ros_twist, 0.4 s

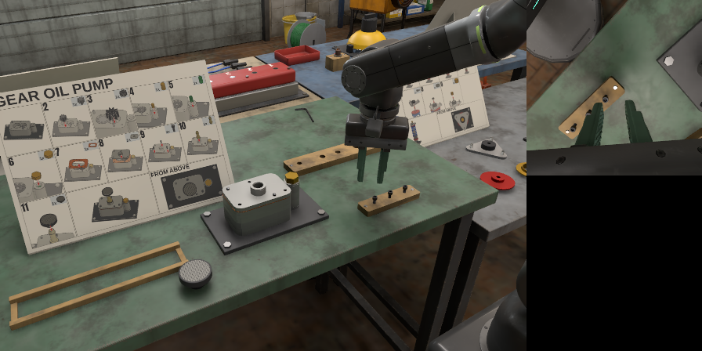R 420 56 924, -1 1 -100, 67 74 0, 26. Camera -122 593 1401, 74 -40 -54, -49 -87 -3

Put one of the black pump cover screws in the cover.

twist: {linear: {x: -0.013, y: -0.032, z: -0.038}, angular: {x: -0.01, y: -0.02, z: -0.04}}
gripper: {position: 0.026}
